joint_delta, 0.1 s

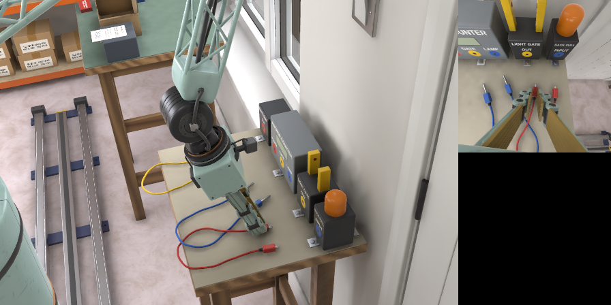R joints 74 64 138 12 -41 13, 146 -565 831, -4 -34 -94, -99 13 0, 13. Torso joints 327. Camera -681 -359 1758, 75 -15 -65, -25 -97 -7

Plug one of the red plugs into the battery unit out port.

R493476507507517497487
